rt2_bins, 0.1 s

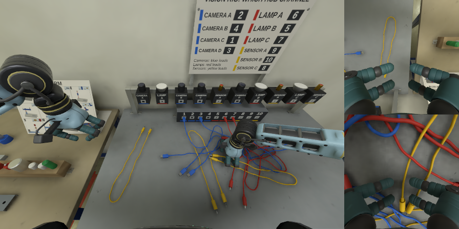R 374 -269 5, -1 0 -100, -100 10 1, 25, tips 19 -20 109, 19 20 109, -19 21 109, -19 -21 109. L 345 287 236, -1 0 -100, 0 100 0, 25, tips 19 21 109, 19 -21 109, -19 -21 109, -19 21 109. Base. Head 0 47. Camera 133 0 572, 68 0 -73, 0 -100 0

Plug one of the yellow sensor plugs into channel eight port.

0 129 133 127 128 128 128 197 128 128 128 128 128 128 128 128 128 128 128 128 128 128 128 128 128 128 196 128 128 128 128 128 128 128 128 128 128 128 128 128 128 128 128 128
